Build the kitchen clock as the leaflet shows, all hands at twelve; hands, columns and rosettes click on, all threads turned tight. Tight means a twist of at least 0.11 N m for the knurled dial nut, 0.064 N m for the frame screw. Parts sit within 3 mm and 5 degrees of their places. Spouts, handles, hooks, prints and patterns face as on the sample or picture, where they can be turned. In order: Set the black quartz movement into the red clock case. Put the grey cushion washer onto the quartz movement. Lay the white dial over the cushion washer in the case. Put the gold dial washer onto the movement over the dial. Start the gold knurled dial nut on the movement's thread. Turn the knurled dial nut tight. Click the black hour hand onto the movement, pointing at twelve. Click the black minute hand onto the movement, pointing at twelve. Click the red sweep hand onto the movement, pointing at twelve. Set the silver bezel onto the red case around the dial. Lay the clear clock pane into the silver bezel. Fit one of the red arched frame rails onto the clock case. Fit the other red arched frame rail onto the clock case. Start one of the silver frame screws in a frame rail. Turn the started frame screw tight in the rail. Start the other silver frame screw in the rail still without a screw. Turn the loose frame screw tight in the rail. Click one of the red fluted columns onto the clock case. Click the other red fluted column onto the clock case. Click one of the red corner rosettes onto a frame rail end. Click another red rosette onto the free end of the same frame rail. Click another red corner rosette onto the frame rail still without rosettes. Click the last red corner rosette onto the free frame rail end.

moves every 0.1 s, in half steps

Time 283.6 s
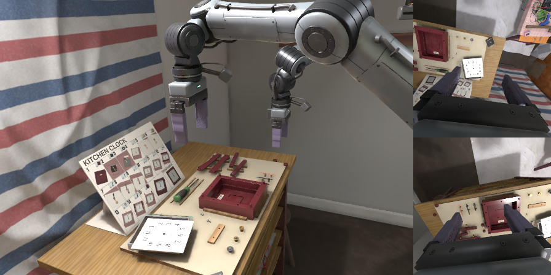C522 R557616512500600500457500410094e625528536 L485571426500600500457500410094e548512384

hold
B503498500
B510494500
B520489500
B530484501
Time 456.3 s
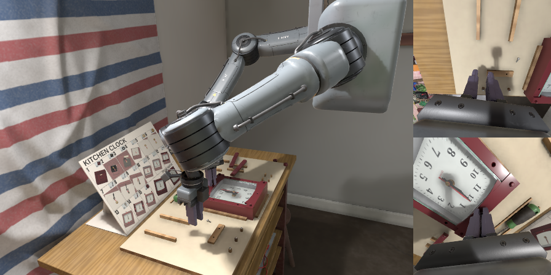C522 R492661519501600501410501455007e532538553 L480652449500600500555500583021e490556382

R499500498500550500500e511534524
R499500498500594500500
R501500502501612502500
R501500502501616502500
R500500500500616500500
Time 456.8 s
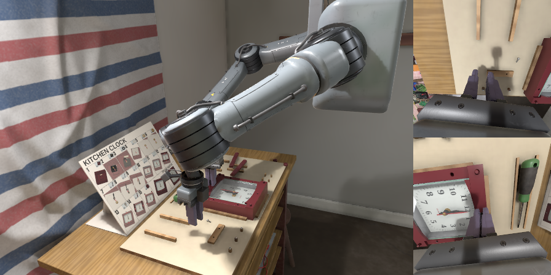C522 R492661519500600500411500546007e536547560 L480652449500600500555500583021e490556382

R498500501500616500500
R498500501500616500500
R498500501500616500500
R500500500502616499500
R500500500502616499500e510524502
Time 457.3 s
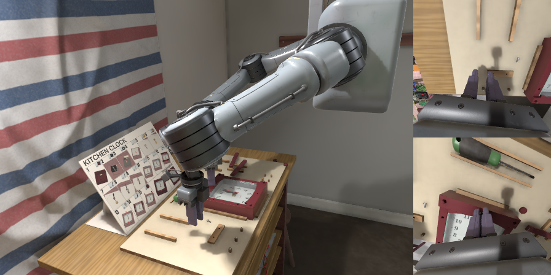C522 R492661519500600500502500600007e540558563 L480652449500600500555500583021e490556382

R500500500500616500500
R500500500502616499500
R498500501502616499500
R498500501502616499500
R500500500502616499500
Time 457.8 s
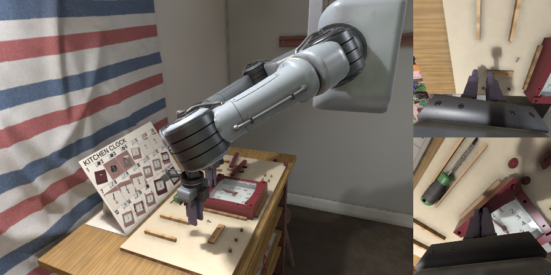C522 R492661518500600500591500542007e544565563 L480652449500600500555500583021e490556382

R500500500502616499500
R501500502502616499500e508512498
R500500500500616500500e497496499
R500500500500616500500e497496499
R500500500500616500500e499502498
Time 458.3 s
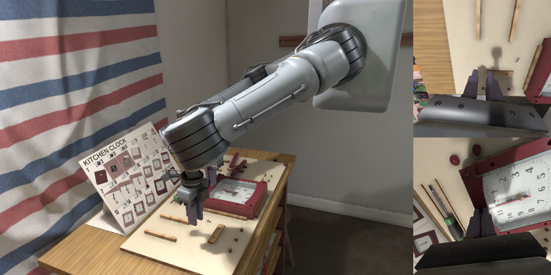C522 R492661518500600500584500445007e545568563 L480652449500600500555500583021e490556382

R500500500502616499500e499500498
R500500500502616499500e498500496
R500500500500616500500e502502499
R500500500500616500500e500498500
R500500500500616500500
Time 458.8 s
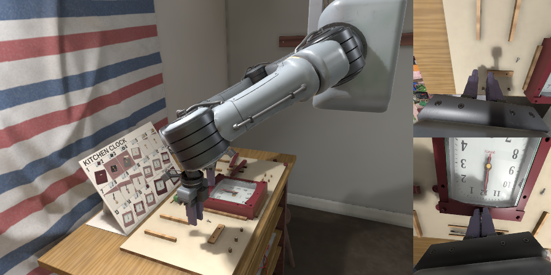C522 R492661519500600500477500403007e545569563 L480652449500600500555500583021e490556382

R500500500500610500510e508516498
R500500500502568499509
hold
R500500500500502500500
hold
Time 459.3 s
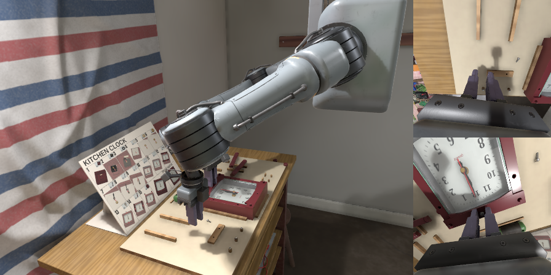C522 R492661519500600500440500420016e546571562 L480652449500600500555500583021e490556382

hold
hold
hold
R500500500500452500500
R500500500500402500500
R500498500500384500500
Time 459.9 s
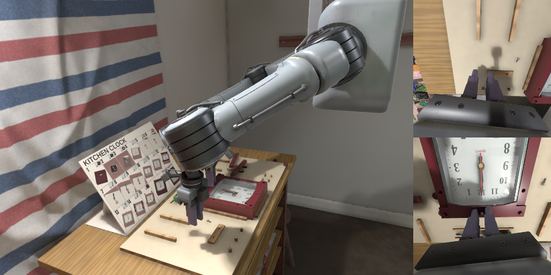C522 R492661519500600500483500401016e545569563 L480652449500600500555500583021e490556382

R500498500500384500500
R500500500500384500500e484468503
R500500500500384500500
R500500500499384498500
R502500499499382498500
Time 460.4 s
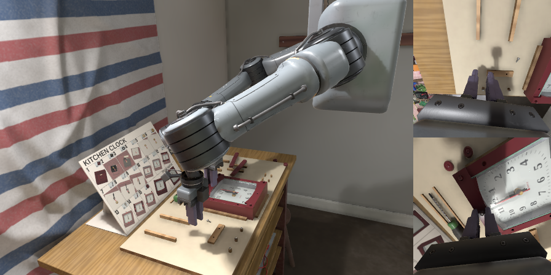C522 R492661519500600501582500442016e541561563 L480652449500600500555500583021e490556382

R500500500498384501500e483462497
R500500500498384501500
R500498500500384500500
R501500497500384500500
R500500500500384500500
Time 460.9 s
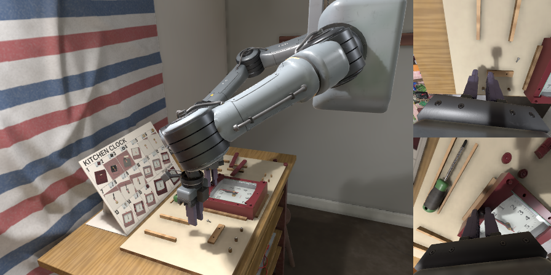C522 R492661519500600500588500548016e537551561 L480652449500600500555500583021e490556382

R500498500500384500500e484462485
R500498500500384500500
R500500500500384500500
R500500500499384498500e486462475
R500500500499384498500e492472482
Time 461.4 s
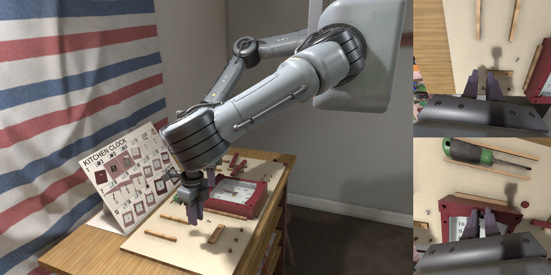C522 R492661519500600501506499600016e533541556 L480652449500600500555500583021e490556382

R498500501498384501500e498488496
R500500500498384501500e497498499
R500500500500384500500e501504502
R502500499500384500500e502504504
R500500500500384500500e500500500
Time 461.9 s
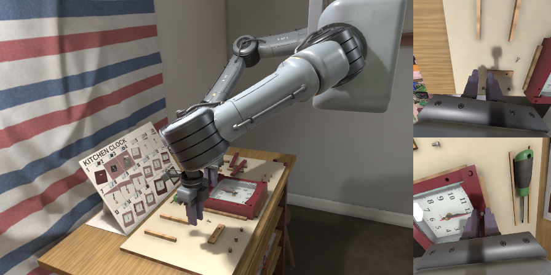C522 R492661519500600501408500539016e533540555 L480652449500600500555500583021e490556382

R500500500500384500500e499498498
R499500498499384498500e499492494
R500500500499392498484
R500500500500432500500
R500500500500476500500
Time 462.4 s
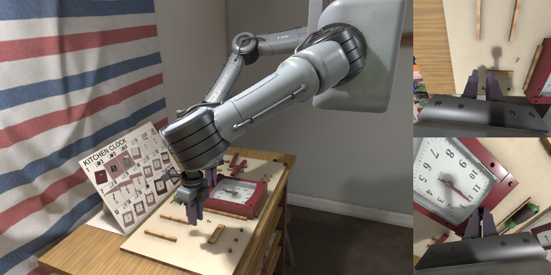C522 R492661518500600501410500456008e532537553 L480652449500600500555500583021e490556382

hold
R500500500500510500500e505510511
R500500500500552500500e513534529
R500500500500594500500
R501500502500612500500
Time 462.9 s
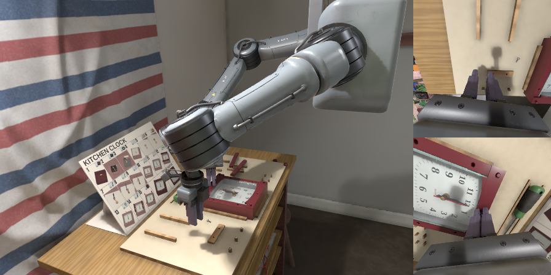C522 R492661518500600500400500503007e534543557 L480652449500600500555500583021e490556382

R498500501500616500500
R498500501500616500500
R500500500500616500500
R500500500500616500500
R500500500500616500500
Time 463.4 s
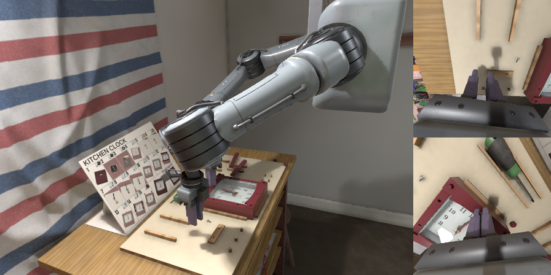C522 R492661518500600500459500591007e538553562 L480652449500600500555500583021e490556382

R500500500500616500500
R500500500500616500500e511526504
R500500500500616500500
R500500500500616500500
R500500500500616500500
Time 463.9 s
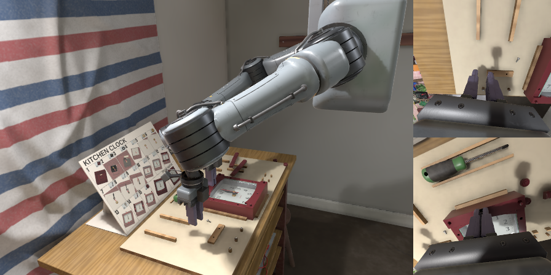C522 R492661519500600500564500577007e542562563 L480652449500600500555500583021e490556382

R500500500500616500500
R500500500500616500500
R500500500500616500500e509522496
R500500500500616500500
R500500500500616500500e501506497
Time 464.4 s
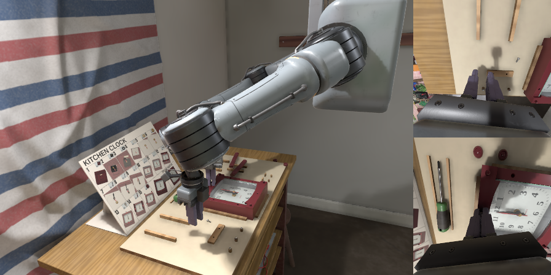C522 R492661519500600500597500476007e546569563 L480652449500600500555500583021e490556382

R500500500500616500500e497498499
R497500499500616500500e497498499
R497500499500616500500e499500498
R498500501500616500500e502502499
R498500501500618500500e500498500
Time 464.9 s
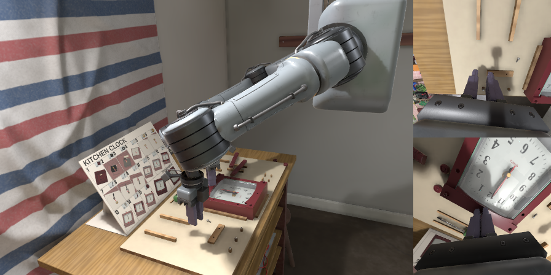C522 R492661519500600500532500405007e545569563 L480652449500600500555500583021e490556382

R498500501500616500500
R498500501500616500500
R498500501501608502510e509520496
R498500501501566502500
R498500501500524500500
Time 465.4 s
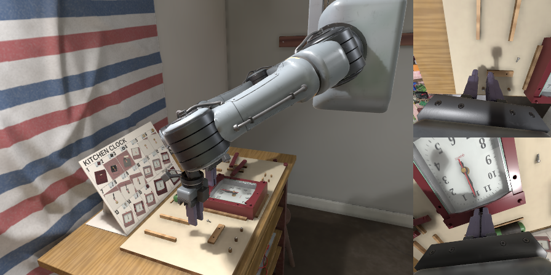C522 R492661518500600500440500420007e547573562 L480652449500600500555500583021e490556382

hold
hold
hold
hold
hold
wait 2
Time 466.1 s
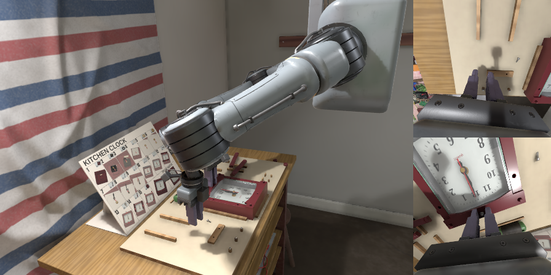C522 R492661519500600500439500420017e547573562 L480652449500600500555500583021e490556382

R500500500500450500500
R500500500500400500500e481462507
R500500500500384500500
R500498500500384500500
R502500499500384500500e484468503
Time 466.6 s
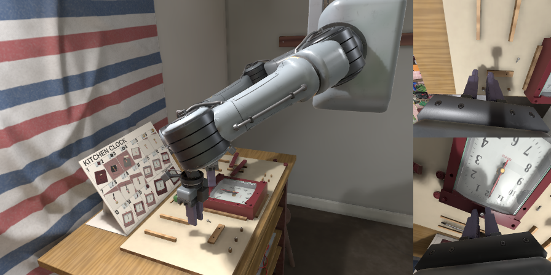C522 R492661518500600500528500404017e544566563 L480652449500600500555500583021e490556382

R500500500500384500500
R500500500499384498500
R500500500499384498500
R498500501500384500500
R500500500498384501500
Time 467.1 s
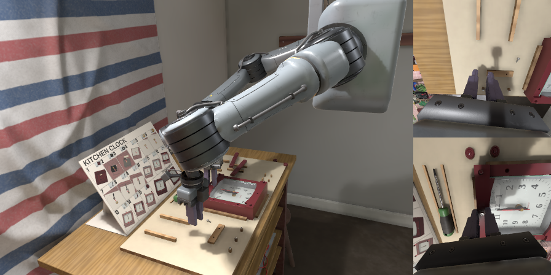C522 R492661519500600501596500472017e540557562 L480652449500600500555500583021e490556382

R502500499498384501500
R500498500500384500500
R500498500500382500500
R500500500500384500500e484460483
R500500500500384500500
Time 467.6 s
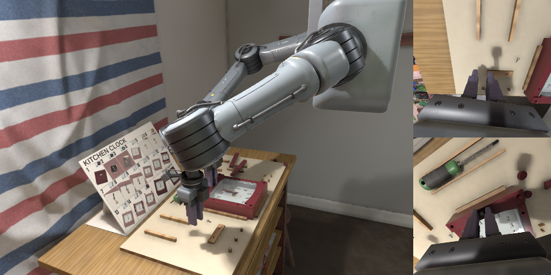C522 R492661519500600500558499581017e536548560 L480652449500600500555500583021e490556382

R500500500500384500500
R500500500500384500500
R500500500500384500500
R500500500497384499500e492482488
R500500500497384499500e500494500
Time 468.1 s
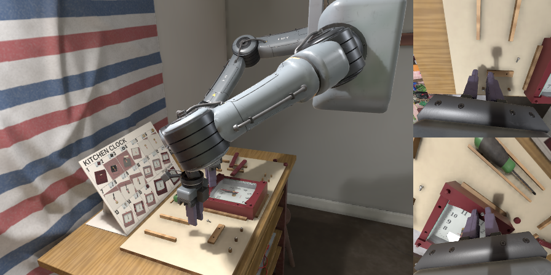C522 R492661519501600500452500588017e533540555 L480652449500600500555500583021e490556382

R501500502500384500500e501502502
R500500500500384500500e504504505
R500500500500384500500e501504502
R500500500500384500500e500500500
R499500498498384501500
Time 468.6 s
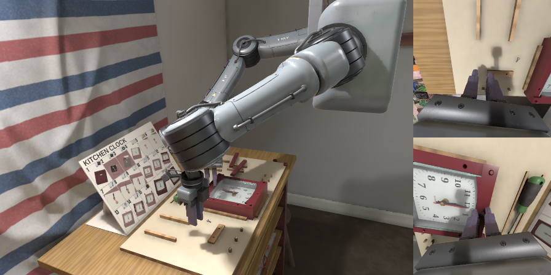C522 R492661519500600501400500507017e533540555 L480652449500600500555500583021e490556382

R499500498498392501483e492476482
R500498500500434500500
R502500499500476500500
R501500502500496500500
hold
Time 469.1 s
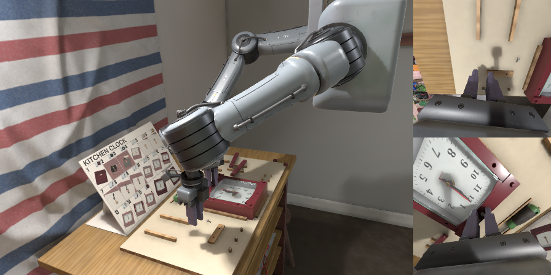C522 R492661519500600500411500455017e532536552 L480652449500600500555500583021e490556382

R498500501
hold
hold
R500500500500508500500e501512506
R500500500500550500500e510536526
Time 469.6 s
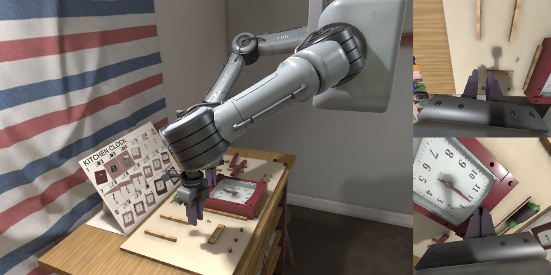C522 R492661519500600500407500463007e532537553 L480652449500600500555500583021e490556382

R500500500500594500500
R500500500500612500500
R500500500500616500500
R500500500500616500500
R500500500500616500500
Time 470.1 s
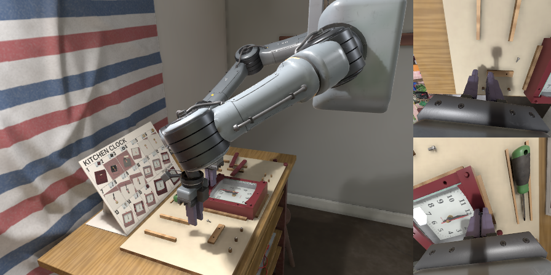C522 R492661519500600500423500564007e536548560 L480652449500600500555500583021e490556382

R500500500500616500500
R500500500500616500500
R500500500500616500500
R500500500500616500500e511526504
R500500500500616500500
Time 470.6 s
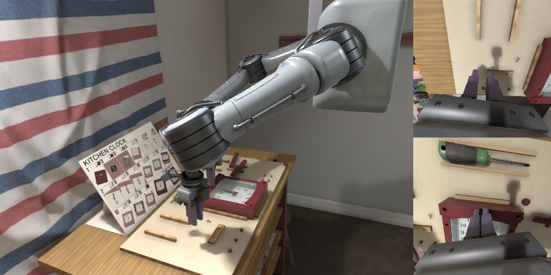C522 R492661519500600500524500597007e540558563 L480652449500600500555500583021e490556382

R500500500500616500500
R500500500502616499500
R500500500502616499500
R500500500500616500500
R500500500500616500500
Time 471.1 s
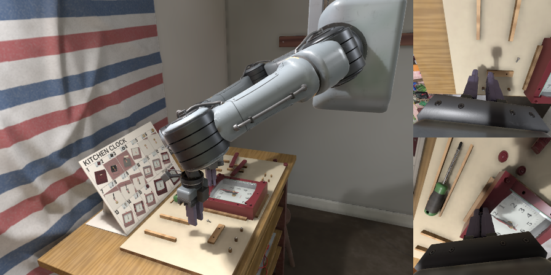C522 R492661519500600500598500520007e544566563 L480652449500600500555500583021e490556382

R500500500500616500500e507518497
R500500500500616500500e501506497
R500500500502616499500e502502499
R500500500502616499500e497498499
R498500501500616500500e499500498
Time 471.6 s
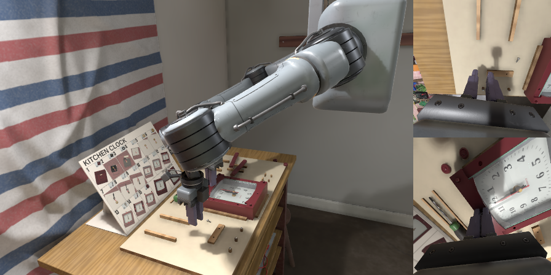C522 R492661519500600500561500421007e545569563 L480652449500600500555500583021e490556382

R498500501500616500500e499500498
R500500500502616499500e499498498
R500500500502618499500e501504497
R500500500500616500500
R500500500500608500510
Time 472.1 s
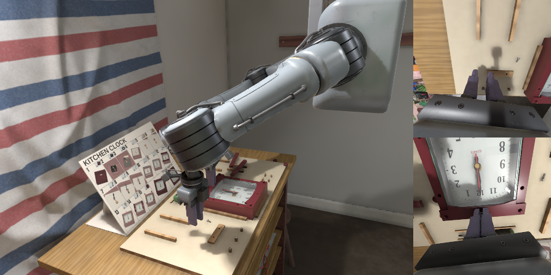C522 R492661519500600500457500410007e546571563 L480652449500600500555500583021e490556382

R498500501500568500500
hold
hold
hold
R502500499500500500500
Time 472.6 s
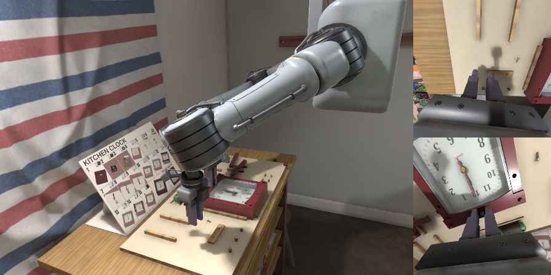C522 R492661519500600500440500420017e547573562 L480652449500600500555500583021e490556382

hold
hold
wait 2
R500500500500452500500
R499500498500402500500e478460506
R500500500500386500500
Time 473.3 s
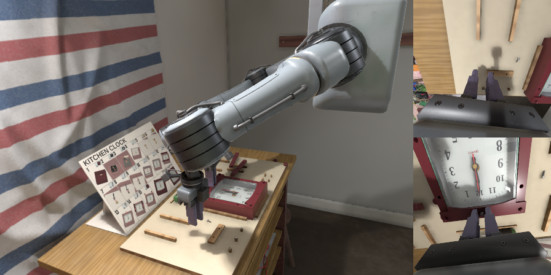C522 R492661518500600500472500404017e545569563 L480652449500600500555500583021e490556382

R501498502500386500500e482462504
R502500499500386500500
R497500499500386500500
R499500498500386500500
R500498500500386500500
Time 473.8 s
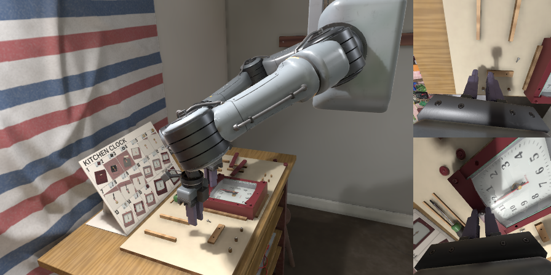C522 R492661518500600500573500432017e541560563 L480652449500600500555500583021e490556382

R501500502500386500500
R500500500499386498500
R500500500499386498500
R500500500500386500500
R500500500500386500500e487462491
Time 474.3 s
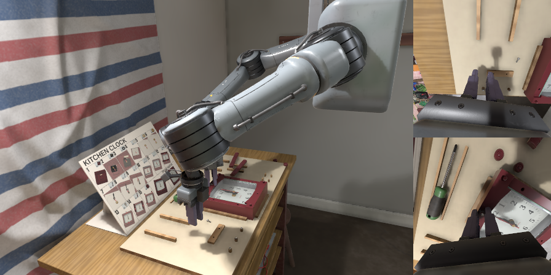C522 R492661519500600501594499534017e538552561 L480652449500600500555500583021e490556382

R499498498498386501500
R500500500498386501500
R503500501500386500500e484460479
R500500500500386500500
R500500500500386500500e491482486
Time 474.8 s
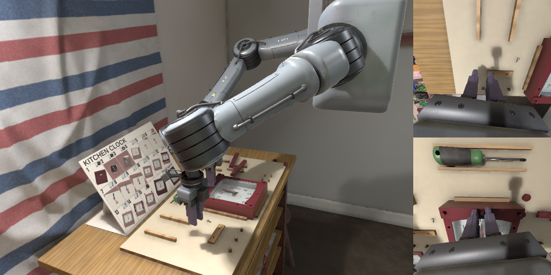C522 R492661519500600500512500599017e533542556 L480652449500600500555500583021e490556382

R500500500500386500500e499498498
R500500500500394500483e501504502
R500498500500434500500
R500500500
hold
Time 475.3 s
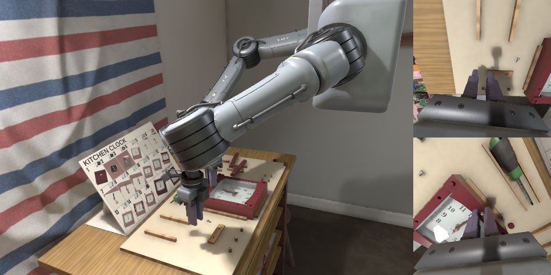C522 R492661519500600501443499582008e533541556 L480652449500600500555500583021e490556382

hold
hold
R500500500500508500500
R500500500500548500500
R500500500500592500500
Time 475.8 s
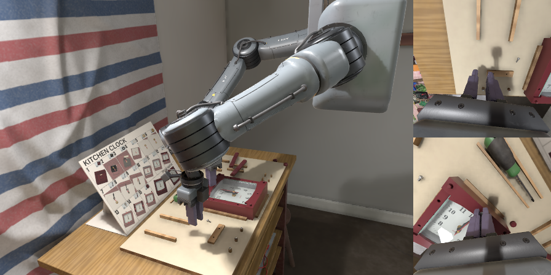C522 R492661519500600501456499590007e534543557 L480652449500600500555500583021e490556382

R500500500500612500500
R499500498500616500500
R497500499500616500500
R498500501500616500500
R498500501501616502500
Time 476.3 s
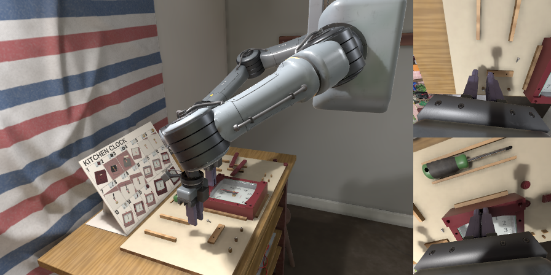C522 R492661519501600500559499581007e538553562 L480652449500600500555500583021e490556382

R500500500501616502500
R499500498500616500500
R499500498500616500500e512528501
R499500498500616500500
R499500498500616500500
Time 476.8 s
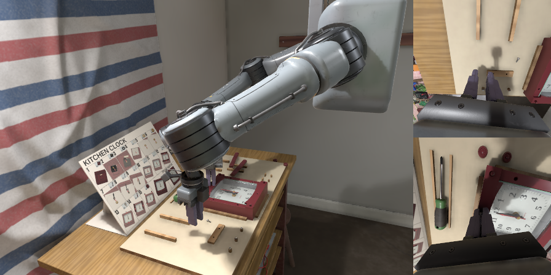C522 R492661519500600501599500485007e542562563 L480652449500600500555500583021e490556382

R497500499500618500500
R498500501500618500500
R498500501501616502500e504510500
R498500501501614502500e499496503
R498500501500616500500e500500500
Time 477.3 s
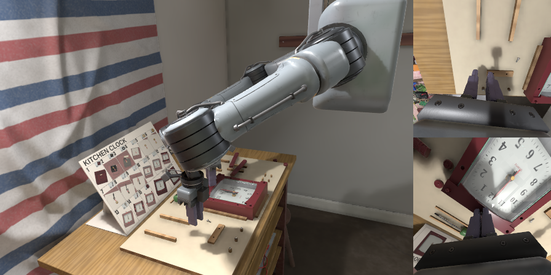C522 R492661519500600500531500405007e544567563 L480652449500600500555500583021e490556382

R498500501500618500500e500500500
R498500501500618500500
R498500501500608500510e507516497
R500500500500568500509
hold
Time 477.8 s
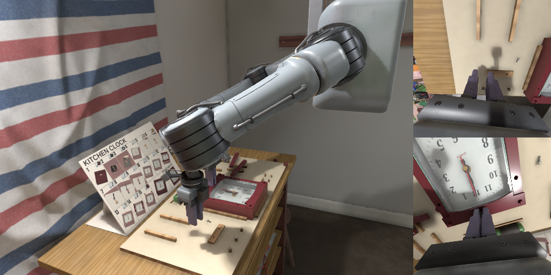C522 R492661519500600500441500419007e546569563 L480652449500600500555500583021e490556382

hold
hold
hold
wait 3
R500484500 L506500513500500500497
R500466500500496500500 L514500531
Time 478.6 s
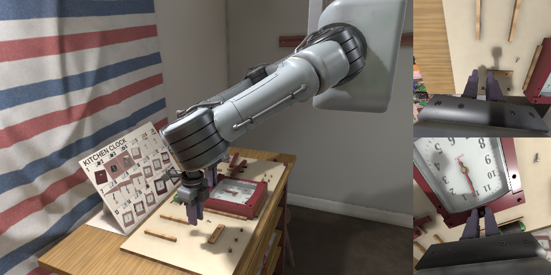C522 R492661519500600500440500420016e546569563 L480652449500600500555500584021e490557383

R503444503501484502500e491460524 L527500558e478506552
R508434503498468501500e485436535 L538504582e466494579
R512448503496446502500e486426537 L539520590e469500596
R519474502495428503500e496440535 L538540582e485522591
R522492501494420505500e506464532 L531560558
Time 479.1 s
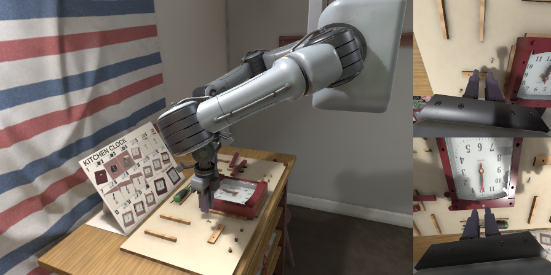C522 R495647519499600497476497403016e543554572 L490656471500600500555500583018e484559403

R523498503494416507500 L520572533
R522500501495412509500 L506558513
R521500503495412509500 L500536504
R521498503496412511500 L500518500
R521498503497412512500
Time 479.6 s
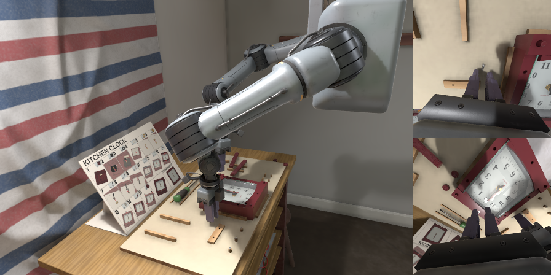C522 R501646520495599490556495418016e547549580 L492669475500600500555500583018e486566410

R521500503499414512500 L499500498
R521500503498414514500
R521500502499412516500
R523500503499414518500
R521498502499414518500e511474519
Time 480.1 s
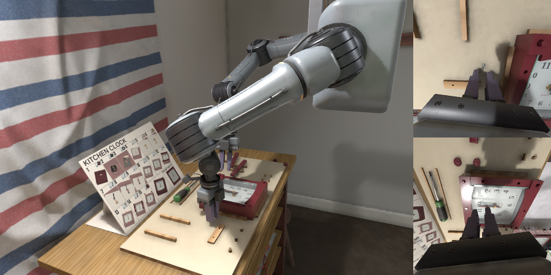C522 R507646520492598484599506487016e551545586 L492669475500600500555500583018e486566410

R521500503501414517500e510474517
R520500504500414520500e513478518
R523500503501414522500e513476518
R523498503502414523500e511478515
R521498503502414523500e510476513
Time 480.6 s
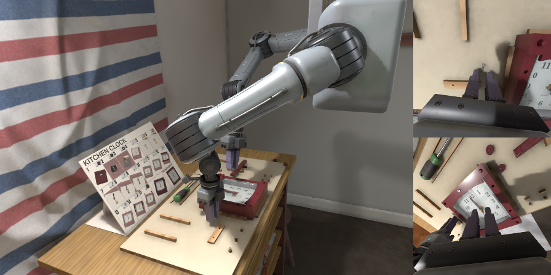C522 R514646521489597477573523564016e554538591 L492669475500600500555500583018e486566410

R521500503503416525500
R521500503504416527500e521492521
R523500503504416527500e526504523
R521498503504416529500e528508522
R521500503507416530500e527510521
